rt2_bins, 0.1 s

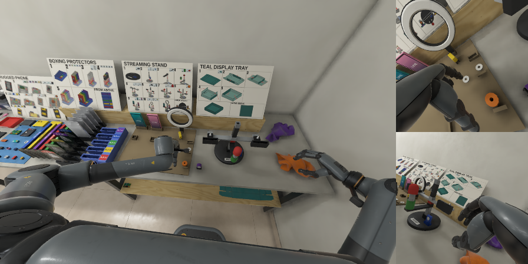R 430 -404 182, 32 50 -81, 82 28 49, 36, tips 17 20 124, 26 73 125, 6 73 125, -15 73 121. L 484 169 62, -15 -2 -99, -98 -15 15, 69, tips 17 12 122, 29 -105 124, 6 -43 74, -13 -40 66. Head 6 50. Camera 127 8 708, 64 7 -77, 10 -99 0

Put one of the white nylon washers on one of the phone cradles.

0 128 128 128 128 128 128 159 128 128 128 128 128 128 128 128 128 128 128 128 129 128 128 128 127 124 68 128 128 128 128 131 129 128 128 128 128 128 128 128 128
